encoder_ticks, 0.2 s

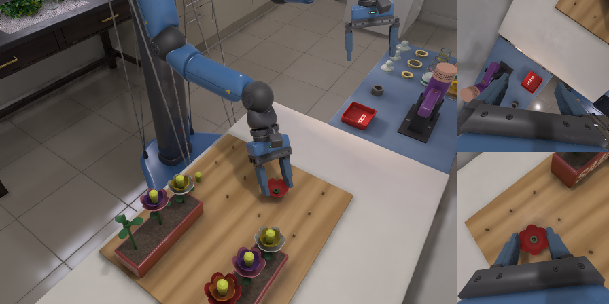R joints 8 7 86 -15 -61 -153, 590 -334 48, 49 -29 -82, -51 -86 0, 54. L joints -17 33 91 0 -106 131, 632 42 253, 29 -10 -95, -89 -40 -23, 94. Torso joints 742. Base. Camera 807 -846 711, -41 58 -71, 81 58 0
2134,2133,3021,1879,1354,303,54,1852,2419,3088,2054,838,3533,94,742,0,0,2048

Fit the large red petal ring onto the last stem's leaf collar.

2145,2130,3082,1873,1292,312,51,1851,2419,3088,2053,838,3533,94,742,0,0,2048
